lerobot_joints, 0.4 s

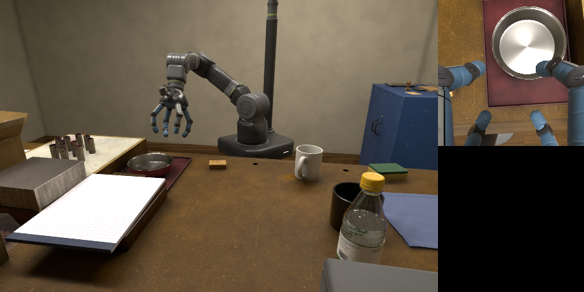R joints -16 -61 -70 119 122 -64 -34, 109 -446 122, 33 -33 -89, -94 1 -35, 87, tips 0 -52 147, 51 0 147, 0 51 147, -51 0 147. Camera 979 -807 404, -79 51 -34, 55 84 -1
{"j1.pos": -16.2, "j2.pos": -60.6, "j3.pos": -70.0, "j4.pos": 119.0, "j5.pos": 121.9, "j6.pos": -63.8, "j7.pos": -34.0, "grip.pos": 58, "thumb_x.pos": 0.0, "thumb_y.pos": -52.1, "thumb_z.pos": 147.0, "index_x.pos": 51.1, "index_y.pos": 0.0, "index_z.pos": 146.8, "middle_x.pos": -0.3, "middle_y.pos": 50.8, "middle_z.pos": 147.1, "ring_x.pos": -51.0, "ring_y.pos": 0.0, "ring_z.pos": 146.7}

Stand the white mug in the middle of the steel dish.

{"j1.pos": -21.4, "j2.pos": -49.4, "j3.pos": -63.8, "j4.pos": 124.0, "j5.pos": 128.6, "j6.pos": -65.1, "j7.pos": -15.2, "grip.pos": 66, "thumb_x.pos": 0.0, "thumb_y.pos": -57.0, "thumb_z.pos": 146.7, "index_x.pos": 56.9, "index_y.pos": 0.0, "index_z.pos": 146.3, "middle_x.pos": -0.3, "middle_y.pos": 57.5, "middle_z.pos": 146.8, "ring_x.pos": -57.6, "ring_y.pos": 0.0, "ring_z.pos": 146.4}
